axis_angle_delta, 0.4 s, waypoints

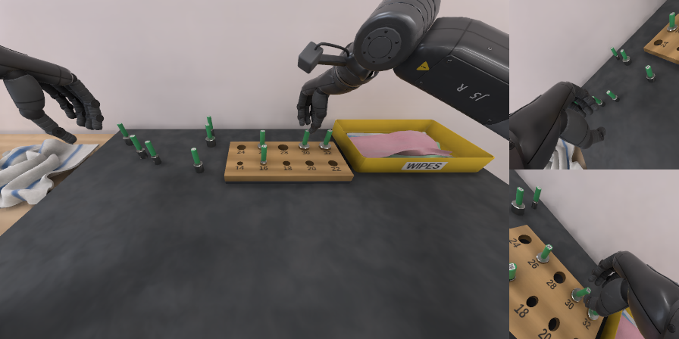R 659 -133 100, 7 -2 -100, 96 28 6, 24, tips 15 27 124, 21 66 125, 4 67 125, -13 67 122, -28 68 109. L 543 310 152, 0 0 -100, -98 20 0, 31, tips 15 -24 124, 21 -70 125, 4 -70 126, -13 -70 122, -28 -73 109. Base. Head 0 22. Camera 273 1 306, 73 0 -68, 0 -100 0

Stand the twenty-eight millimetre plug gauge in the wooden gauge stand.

right position: 0.0 0.0 1.0; rotation: 0.13 0.99 -0.03 0.5; gripper: 2.4; thumb: 0.0 0.1 0.0; index: 0.0 0.0 0.0; middle: 0.0 0.0 0.0; ring: 0.0 0.0 0.0; little: 0.0 0.0 0.0
left position: 0.0 0.0 0.0; rotation: -0.79 -0.62 -0.06 0.1; thumb: 0.0 0.0 0.0; index: 0.0 0.1 0.0; middle: 0.0 -0.1 0.0; ring: 0.0 0.0 0.0; little: 0.0 0.0 0.0
base: 0.1 0.1 0.0
head: 0.0 0.1
